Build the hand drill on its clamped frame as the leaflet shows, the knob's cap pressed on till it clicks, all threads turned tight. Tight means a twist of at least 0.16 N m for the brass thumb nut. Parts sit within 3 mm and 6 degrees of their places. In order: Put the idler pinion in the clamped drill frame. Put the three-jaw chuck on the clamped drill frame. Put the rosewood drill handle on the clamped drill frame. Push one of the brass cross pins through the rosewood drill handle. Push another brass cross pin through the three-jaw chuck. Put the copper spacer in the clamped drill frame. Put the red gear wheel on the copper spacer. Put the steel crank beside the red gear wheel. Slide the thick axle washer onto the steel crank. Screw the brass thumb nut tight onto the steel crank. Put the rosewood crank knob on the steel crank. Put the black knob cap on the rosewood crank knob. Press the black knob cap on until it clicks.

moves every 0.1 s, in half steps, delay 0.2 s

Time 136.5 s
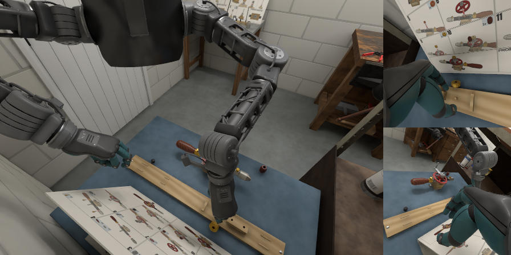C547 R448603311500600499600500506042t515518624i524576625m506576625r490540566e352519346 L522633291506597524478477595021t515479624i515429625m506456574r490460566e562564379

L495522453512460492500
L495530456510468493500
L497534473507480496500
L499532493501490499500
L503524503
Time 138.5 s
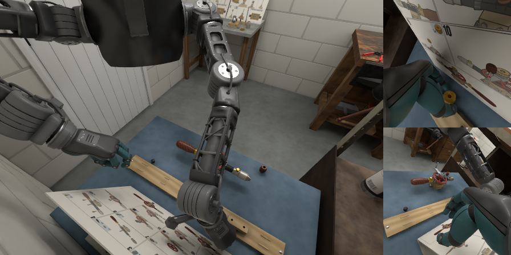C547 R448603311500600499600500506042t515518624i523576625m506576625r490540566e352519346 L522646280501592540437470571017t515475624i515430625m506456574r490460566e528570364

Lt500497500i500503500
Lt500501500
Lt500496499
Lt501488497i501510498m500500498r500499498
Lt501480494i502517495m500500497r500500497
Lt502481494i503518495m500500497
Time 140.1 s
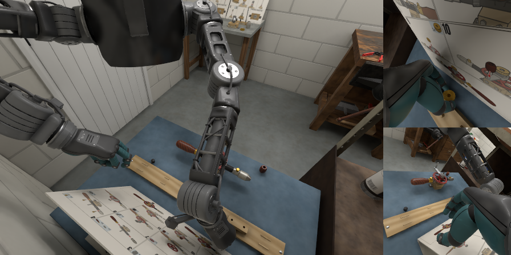C547 R448603311500600499600500506042t515518624i523576625m506576625r490540566e352519346 L521647280501592540437470571012t515471624i515432625m506456564r490459557e528570364

Lt501489497i501510498r500499499
Lt501491498i501508499
L500498500
L500490500t501490498i502509498
L501480501500498500500t501492498i502508498
L504466502497496503500e531480501
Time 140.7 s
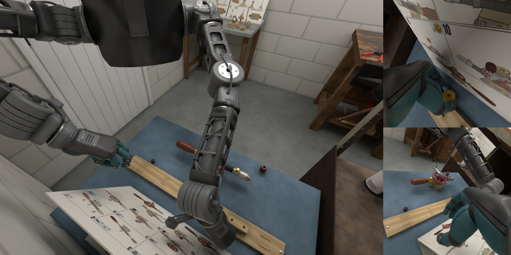C547 R448603311500600499600500506042t515518624i524576625m506576625r490540566e352519346 L521646281501592540437470571013t515471624i515432625m506455563r490457556e528570364

L510456505491494505500e558476506
L526444514483486511500t500490498i500510498
L542440524472478517500t501489497i501511497
L560450535462470521500t501487496i502513496
L568470543455466522500t501485496i502515496
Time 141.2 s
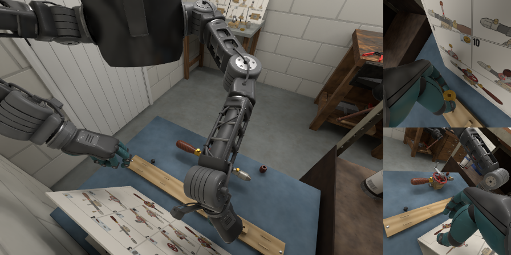C547 R448603311500600499600500506042t515518624i523576625m506576625r490540566e352519346 L524636282493595531433473569013t515471624i515432625m506455563r490457556e540566367

L569494548451464521500t501483495i502517495
L566508548448462521500t501481494i502518494e599518607
L565520546447462516500e578520602
L568530546447464511500e560524597
L568544546450466508500e544530588
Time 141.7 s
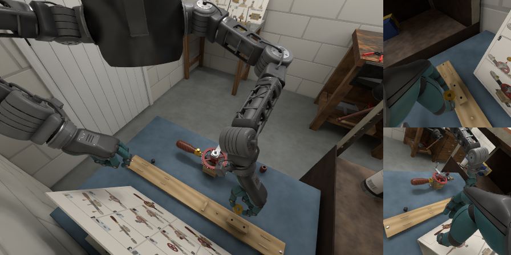C547 R448603311500600499600500506042t515518624i523576625m506576625r490540566e352519346 L542632293473594478415488552012t515471624i515433625m506455563r490457556e576568395

L565554543456470505500
L546558531472482502500t502483495i503516496
L523550516486492499500t502489497i502511497r500499500
L508530503t501492498i501508498
L503512500
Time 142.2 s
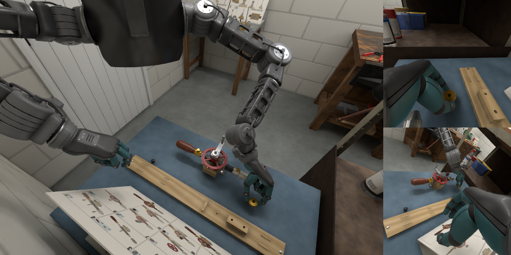C547 R448603311500600499600500506042t515518624i523576625m506576625r490540566e352519346 L556645301478581446407499536012t515471624i515433625m506455563r490457556e583576411

hold
Lt501491498
Lt501490498i502510498
L500502500
L500506500t502489497i502511497
L500508500501498501500t501488497i501512497
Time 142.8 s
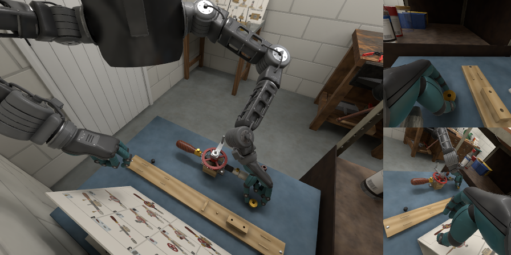C547 R448603311500600499600500506042t515518624i523576625m506576625r490540566e352519346 L556646301478581445407499536013t515471624i515432625m506455563r490456556e582577411

L499508501
L500504500
Lt501487497i502513497
hold
hold
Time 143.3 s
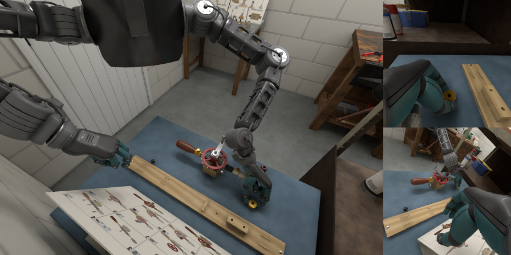C547 R448603311500600499600500506042t515518624i523576625m506576625r490540566e352519346 L556648301478581446406498535012t515471624i515432625m506455563r490456556e582577411

Lt501489497i502510497
Lt501496499i501504499
Lt500501500i500499500
Lt500503500i500497500
Lt500505500i500495500
hold
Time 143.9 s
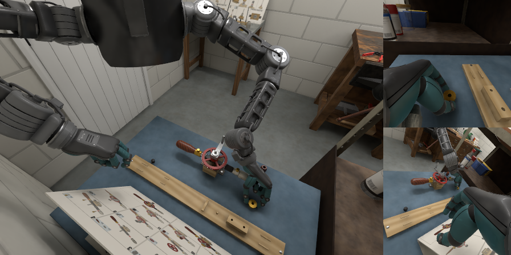C547 R448603311500600499600500506042t515518624i524576625m506576625r490540566e352519346 L556648301478581446406498535014t515472625i515432625m506455563r490456556e582577411

Lt500505500i500499500m500501503r500501502
Lt500503500m500501507r500501505
Li500501500m500502507r500501505
Lm500501507r500501505
Lm500500505r500501505
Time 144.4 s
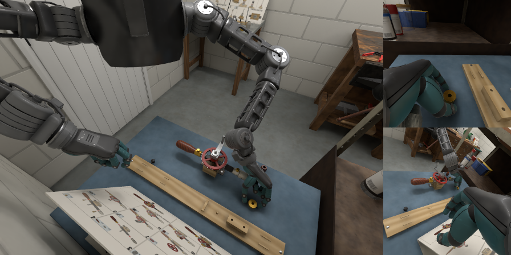C547 R448603311500600499600500506042t515518624i524576625m506576625r490540566e352519346 L556648301478581446406498535021t515479625i515428625m506456567r490458559e582577411

Lr500501504
Lr500501503
Lm500500501r500501502
L501490507
L505478514
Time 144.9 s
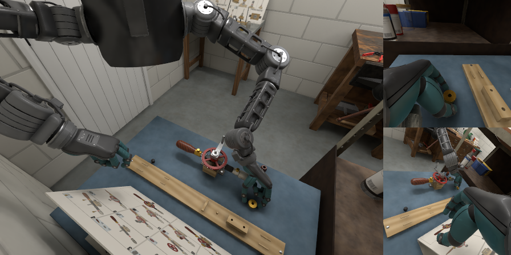C547 R448603311500600499600500506042t515518624i524576625m506576625r490540566e352519346 L556648301478581446406498535021t515479625i515428625m506457573r490459565e582577411

L505468509
L500468497
L495478491e502488493
hold
hold
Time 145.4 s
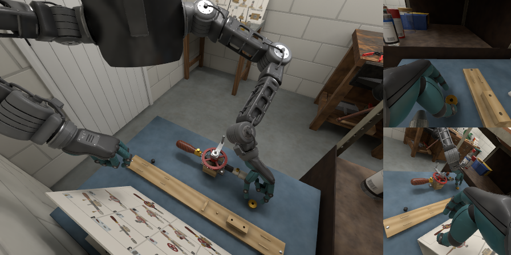C547 R448603311500600499600500506042t515518624i523576625m506576625r490540566e352519346 L556641302478581446406498535021t515479625i515428625m506457574r490460566e584574412

hold
hold
Lt500503500i500495501m500500503
Lt500512501i501485502m499496520
Lt500524501i504478502m497476542
Lt500528499i507474499m499446546
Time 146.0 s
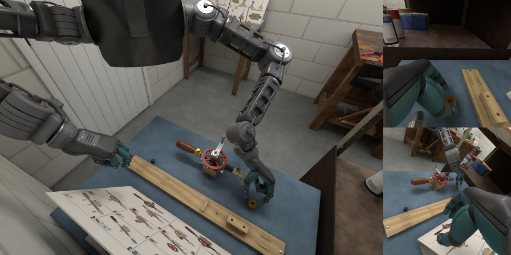C547 R448603311500600499600500506042t515518624i523576625m506576625r490540566e352519346 L556641302478581446406498535022t515479625i515427625m506457574r490460566e584574412

Lt500522497i506482497m500447530
Li505489497m503460509
Lm502482500
hold
Lt500499501i501501501m500499500
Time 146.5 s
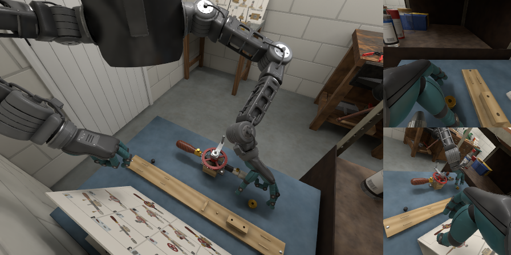C547 R448603311500600499600500506042t515518624i524576625m506576625r490540566e352519346 L556641302478581446406498535096t515511623i522396625m505402626r490460566e584574412

L500498497506496497500
L499498496513492493500t500496501i500506501m500505500
L496498493519488494500t500485501i500512500m500512500
L496500496521486494500t500486501i500509500m500512500
L497498497520486495500i500506499m500512500
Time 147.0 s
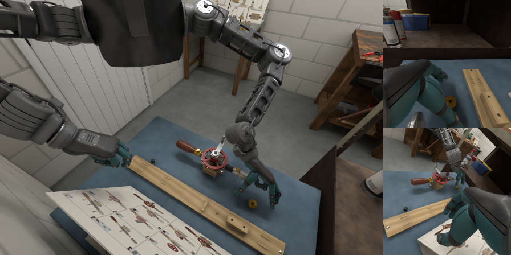C547 R448603311500600499600500506042t515518624i524576625m506576625r490540566e352519346 L556641301483585450405499531095t515510623i524400626m506398625r490460566e582574408

L499498496519486494500i500508499m500512500
L497500494520486495500t500498498i500510500m500512500
L497500494521486494500t500491500i500511500m500512500
L499498496521488497500t500488500i500512500m500510500
L497498497521488497500t500489500i500510500m500505500
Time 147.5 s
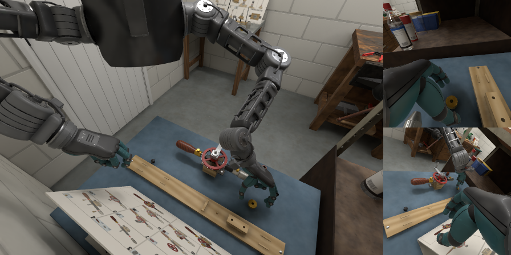C547 R448603311500600499600500506042t515518624i524576625m506576625r490540566e352519346 L556641301492592463402499520066t515496624i524414626m506416625r490460566e578574401

L499498496521486497500t500491500i500505500m500504500
L497498494521486497500t500498500i500502500m500503500
L497500494520486498500t501488498i499507498m500508498r500500498
L499500496520488498500t500498500i500502500m500501500r499500500e470494465
L500500494520488498500i500499500m500498500r500500501
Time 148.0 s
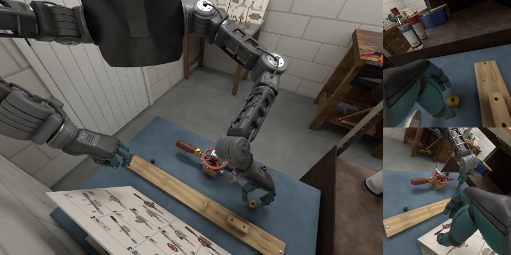C547 R448603311500600499600500506042t515518624i524576625m506576625r490540566e352519346 L556641300498598482400500507040t515482625i524426626m506427625r490460566e569575389

L500500494521486499500m500496501r500500501
L499502493520486501500
L499502493517488501500
L500506497510494499500
L500510500504498499500
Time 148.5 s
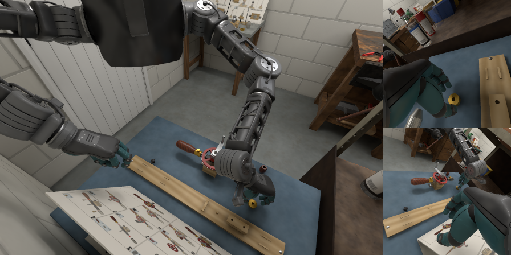C547 R448603311500600499600500506042t515518624i523576625m506576625r490540566e352519346 L556641299500600500400500495038t515480625i524427625m506427625r490460566e560574381

hold
hold
hold
L500512500
L501524501501498501500
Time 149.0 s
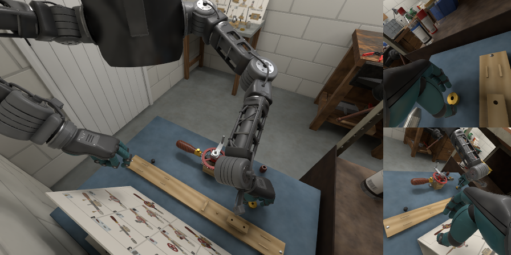C547 R448603311500600499600500506042t515518624i523576625m506576625r490540566e352519346 L556643299500600503400501493038t515480625i524427625m506427625r490460566e559574380

L500528503
L500522500
L500514500
hold
hold
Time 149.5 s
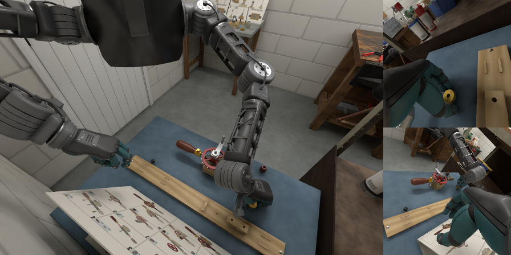C547 R448603311500600499600500506042t515518624i524576625m506576625r490540566e352519346 L556648299500600504400500492038t515480625i524427625m506427625r490460566e557577380

Lt500493500i500505500m500505500
hold
Li500505500m500505500
Lt500494500i500505500m500505500
Lt500495500i500505500m500505500
Lt500495500i500505500m500505500
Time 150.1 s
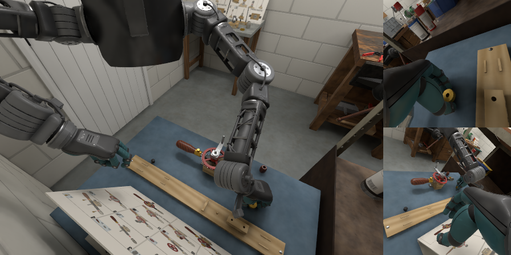C547 R448603311500600499600500506042t515518624i524576625m506576625r490540566e352519346 L556648299500600504400500492027t515474625i524432625m506432625r490460566e557577380

Lt500497499i500501500m500501500
Lt501490497i499504499m500503498r500500499
Lt502482495i499507498m500506497r500500497
Lt502479493i499510497m500509496
Lr500500497
